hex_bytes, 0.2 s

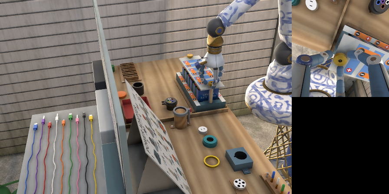R 255 690 1160, 0 100 0, -7 0 100, 38, tips 0 -28 146, 23 13 146, -23 13 146. Base. Camera 838, -3 54 84, 100 5 0

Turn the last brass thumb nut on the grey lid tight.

8018027F97FC8002E8BAB800800800800800800800800800800800800
